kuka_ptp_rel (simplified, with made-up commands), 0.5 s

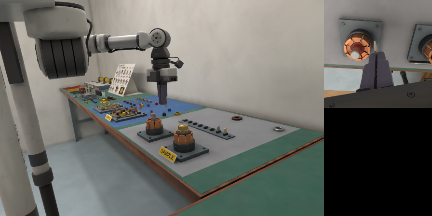R joints -89 97 86 133 80 89 -66, 554 132 143, -5 -2 -100, 38 -92 0, 1. Torso joints 627. Base. Camera 224 -599 305, 40 89 -23, 90 -42 -8

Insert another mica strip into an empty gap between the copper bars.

PTP_REL {A1 -12.34, A2 -2.94, A3 4.36, A4 8.95, A5 7.86, A6 -2.77, A7 -0.58}
GRIP(0.2)
